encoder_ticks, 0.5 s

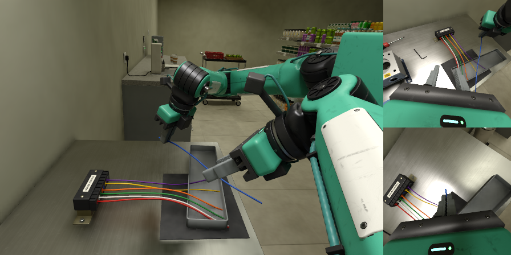R joints 51 67 -51 133 -123 109 104, 470 -372 142, 27 -32 -91, -77 -64 -1, 3. L joints 82 22 -83 140 -138 82 72, 407 -67 221, 52 -53 -67, -71 -70 0, 40. Torso joints 650. Camera 536 276 441, -20 -91 -37, -98 19 6
2632,2805,1468,3561,643,3286,3235,3,2984,2293,1100,3637,481,2985,2866,40,650

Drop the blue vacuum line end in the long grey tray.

2609,2905,1474,3617,720,3321,3469,0,2983,2293,1100,3637,481,2985,2867,40,650
